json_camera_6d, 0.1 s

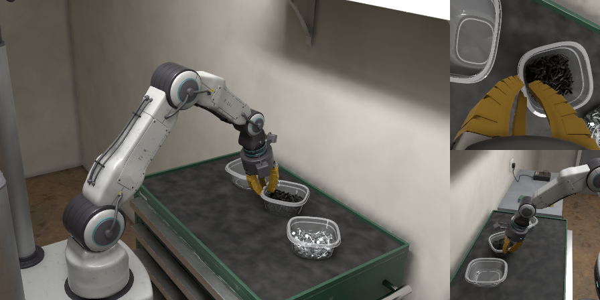R 116 114 1451, 23 77 60, 93 2 -37, 11. Camera 754, 3 -91 -42
{"arm": {"position": [0.116, 0.114, 1.451], "rotation": [0.295, -0.641, 0.708, 0.928, 0.017, -0.371], "gripper": 0.011}}

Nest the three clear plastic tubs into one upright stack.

{"arm": {"position": [0.116, 0.114, 1.451], "rotation": [0.295, -0.641, 0.709, 0.928, 0.017, -0.371], "gripper": 0.009}}
